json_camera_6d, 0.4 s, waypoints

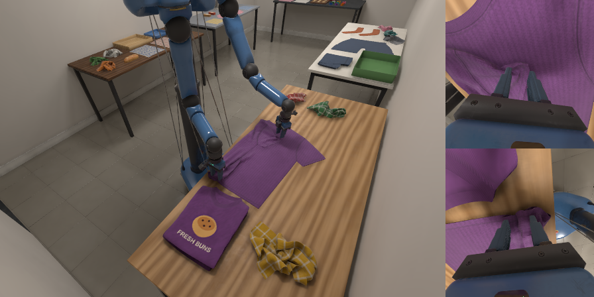R -34 147 1247, 3 73 68, -78 -41 47, 42. L 369 -94 1456, -1 66 75, 39 69 -60, 34. Base. Camera 1798, -4 -73 -68
{"right": {"position": [-0.034, 0.147, 1.247], "rotation": [-0.626, 0.548, -0.555, -0.779, -0.411, 0.474], "gripper": 0.042}, "left": {"position": [0.369, -0.094, 1.456], "rotation": [0.919, -0.293, 0.265, 0.395, 0.692, -0.604], "gripper": 0.034}, "base": [0.000, 0.000, 0.000]}

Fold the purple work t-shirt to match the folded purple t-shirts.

{"right": {"position": [-0.029, 0.130, 1.226], "rotation": [-0.626, 0.548, -0.554, -0.779, -0.411, 0.474], "gripper": 0.042}, "left": {"position": [0.371, -0.108, 1.440], "rotation": [0.918, -0.305, 0.253, 0.395, 0.650, -0.649], "gripper": 0.034}, "base": [0.000, 0.000, 0.000]}
